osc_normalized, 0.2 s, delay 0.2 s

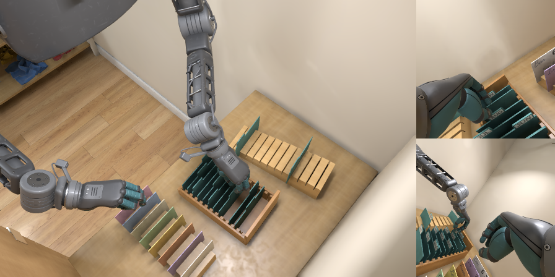R 331 -177 300, 36 35 -86, 61 61 50, 10, tips 15 34 124, 24 59 125, 6 59 126, -10 40 66. L 442 62 156, 7 2 -100, -99 -8 -7, 8, tips 15 -35 124, 24 -59 125, 7 -59 125, -10 -40 66. Base. Camera 693 -222 1063, -40 33 -86, 71 70 -7

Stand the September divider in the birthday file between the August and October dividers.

[0.000, 0.000, 0.000, 0.000, 0.000, 0.000, 0.80, 0.000, 0.000, 0.000, 0.000, 0.000, 0.000, 0.000, 0.000, 0.000, 0.000, 0.000, 0.000, 0.000, 0.000, 0.000, 0.000, 0.000, 0.000, 0.83, 0.000, 0.000, 0.000, 0.000, 0.000, 0.000, 0.000, 0.000, 0.000, 0.000, 0.000, 0.000, 0.000, 0.000, 0.000]
